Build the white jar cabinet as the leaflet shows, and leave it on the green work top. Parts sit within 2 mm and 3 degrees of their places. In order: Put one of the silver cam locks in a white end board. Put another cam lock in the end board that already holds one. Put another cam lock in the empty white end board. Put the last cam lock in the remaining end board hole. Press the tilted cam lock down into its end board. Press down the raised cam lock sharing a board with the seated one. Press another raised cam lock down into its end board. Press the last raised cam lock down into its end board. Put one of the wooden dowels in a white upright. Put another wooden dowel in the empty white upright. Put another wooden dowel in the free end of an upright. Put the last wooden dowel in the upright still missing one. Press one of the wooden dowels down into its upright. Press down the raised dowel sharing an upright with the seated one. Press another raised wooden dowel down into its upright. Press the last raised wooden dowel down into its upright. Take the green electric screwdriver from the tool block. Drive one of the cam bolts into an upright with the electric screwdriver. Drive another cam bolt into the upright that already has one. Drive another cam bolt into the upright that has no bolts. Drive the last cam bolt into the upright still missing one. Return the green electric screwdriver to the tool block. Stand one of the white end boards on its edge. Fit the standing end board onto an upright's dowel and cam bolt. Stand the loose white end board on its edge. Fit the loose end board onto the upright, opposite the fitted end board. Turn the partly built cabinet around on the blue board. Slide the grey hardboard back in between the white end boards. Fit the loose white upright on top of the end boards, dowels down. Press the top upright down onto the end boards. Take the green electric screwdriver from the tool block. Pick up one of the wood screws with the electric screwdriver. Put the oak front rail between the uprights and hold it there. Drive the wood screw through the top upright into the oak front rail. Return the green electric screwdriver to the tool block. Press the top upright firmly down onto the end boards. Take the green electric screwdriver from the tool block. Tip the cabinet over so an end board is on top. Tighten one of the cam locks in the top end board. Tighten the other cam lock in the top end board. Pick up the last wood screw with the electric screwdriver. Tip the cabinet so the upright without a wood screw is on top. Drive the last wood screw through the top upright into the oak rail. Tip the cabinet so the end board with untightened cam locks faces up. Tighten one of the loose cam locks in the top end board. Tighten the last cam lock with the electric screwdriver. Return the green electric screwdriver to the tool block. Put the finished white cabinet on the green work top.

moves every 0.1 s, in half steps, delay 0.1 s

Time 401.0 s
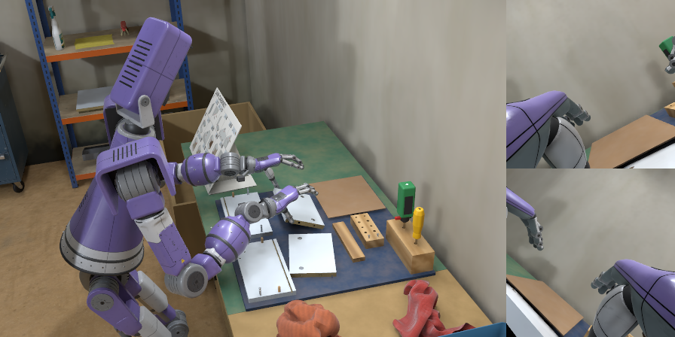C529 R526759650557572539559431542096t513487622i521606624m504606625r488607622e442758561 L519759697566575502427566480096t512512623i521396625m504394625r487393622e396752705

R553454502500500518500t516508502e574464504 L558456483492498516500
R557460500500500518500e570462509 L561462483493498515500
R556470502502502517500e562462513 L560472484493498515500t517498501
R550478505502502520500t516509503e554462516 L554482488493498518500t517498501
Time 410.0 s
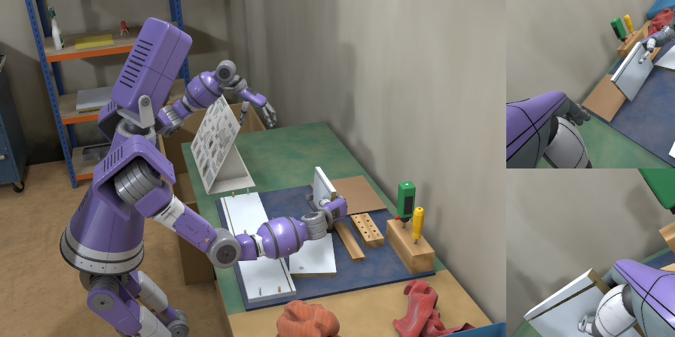C529 R548759657481527594598500520009t517535624i521559625m504558624r488556621e465745578 L491722733500600500403500523096t515513623i521396625m504394625r487393622e408716737

R484394507496492492500e532472451
R480388512495490491500
R470394517493486486500
R461410522488482480500
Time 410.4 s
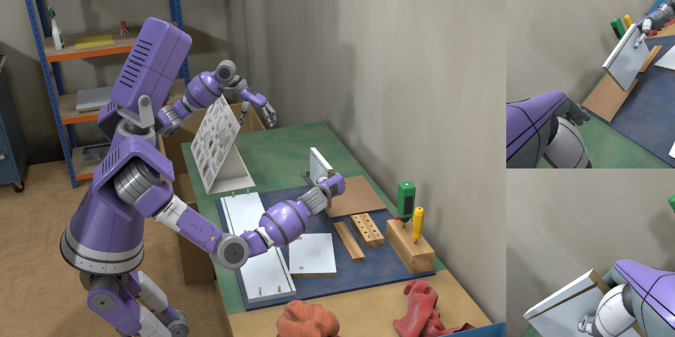C529 R545736659478532592597495525009t517535624i521559625m504558624r488556621e471740568 L491721733500600500403500523096t515513623i521396625m504394625r487393622e408716737

R454440527486478476500
R452468530485476474500
R452488530485476474500
R449492530485476474500
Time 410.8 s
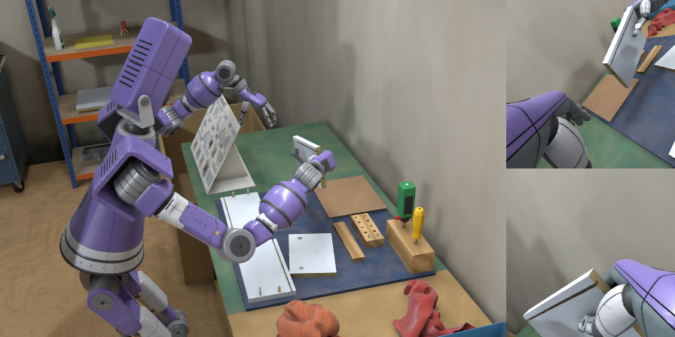C529 R536724664471545584590483540009t517535624i521559625m504558624r488556621e476735568 L491722733500600500403500523096t515513623i521396625m504394625r487393622e408716737

R450494529485476474500
R449494530484476472500t503547470m501486493r501495499
R449496530483476473500
R448494532483476473500
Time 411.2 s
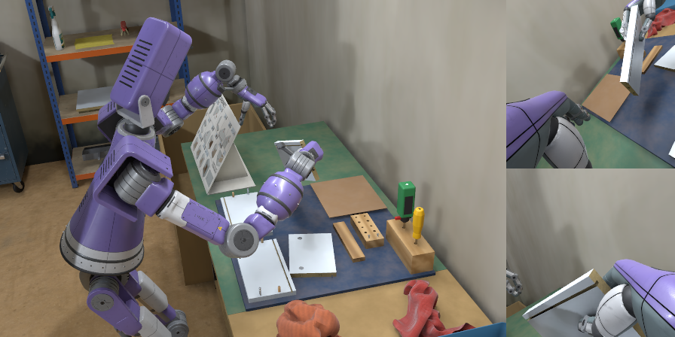C529 R525723670468561573578473557009t517535624i521559625m504558624r488556621e478732569 L491722733500600500403500523096t515513623i521396625m504394625r487393622e408716737

R446494531485476474500 L500500500
R446494531485476474500
R449496530485478474500e519472508
R448494532483476473500t502547470r500494497
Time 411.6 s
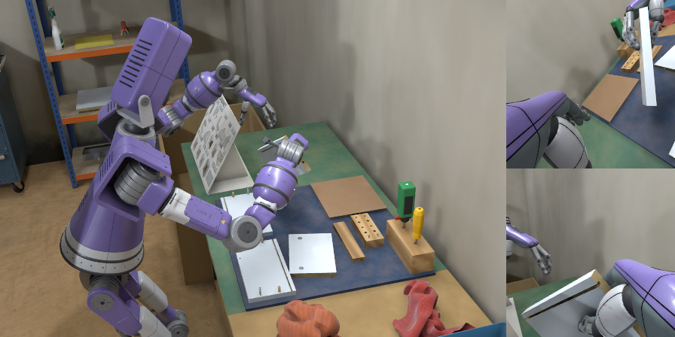C529 R514723676470575559561467572009t517535624i521559625m503558624r488557622e480729572 L491722733500600500403500523096t515513623i521396625m504394625r487393622e408716737

R447496529483476473500
R446496531483476473500
R446496531485476474500
R446496531485476474500
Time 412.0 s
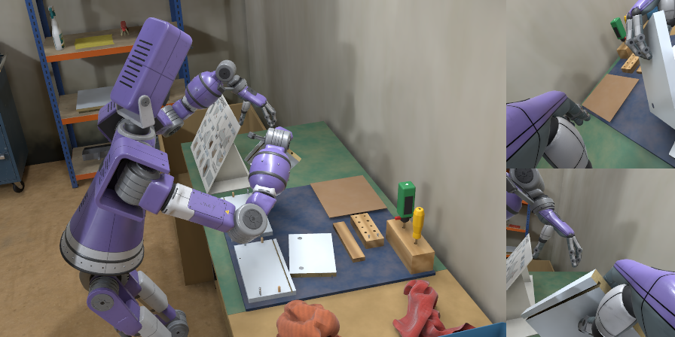C529 R503723682478587544540467585009t516535624i521559625m503558624r487557621e484723577 L491722733500600500403500523096t515513623i521396625m504394625r487393622e408716737

R446494531485476474500
R446496531483476473500
R446496531483476473500
R446496531485478474500
